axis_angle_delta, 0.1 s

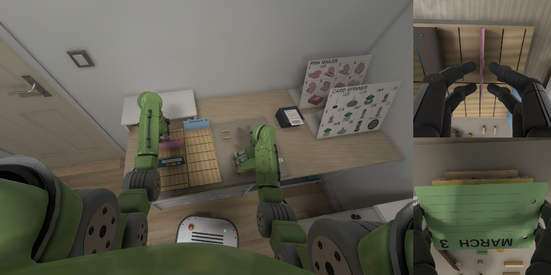R 466 -187 58, -1 -1 -100, -25 97 0, 126, tips 18 -81 142, 18 81 141, -18 81 141, -18 -81 141. L 512 265 145, 0 0 -100, 97 25 0, 16, tips 18 16 147, 18 -16 147, -18 -16 146, -18 16 146. Base. Camera 101 7 860, 51 5 -86, 10 -99 0

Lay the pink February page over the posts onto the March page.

right position: -0.2 0.1 -0.7; rotation: 0.41 0.86 -0.30 1.0; thumb: 0.0 2.0 0.7; index: 0.0 -3.5 0.9; middle: 0.0 -3.6 0.9; ring: 0.0 3.8 0.9
left position: 0.1 0.0 -2.1; gripper: 1.6; index: 0.0 0.0 0.0; middle: 0.0 0.0 0.0; ring: 0.0 0.0 0.0
base: 0.0 0.0 0.0
